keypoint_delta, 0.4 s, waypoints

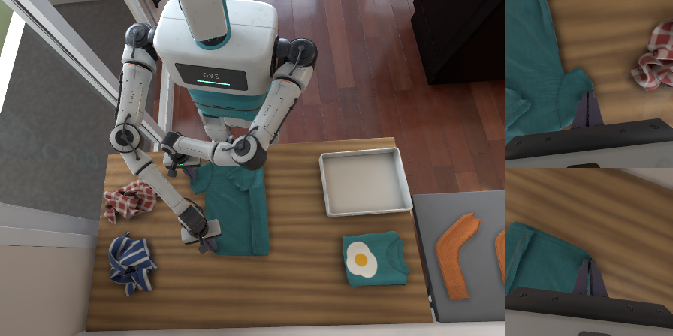R -229 1080 29, 8 95 -30, -97 0 -24, 5. L -327 1082 311, 0 98 -18, -100 0 -4, 2. Base. Camera 1899, -7 95 30, 100 7 0

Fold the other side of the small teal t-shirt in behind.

R506497500503500503494500500 L514477499505500502496500501 B500500500
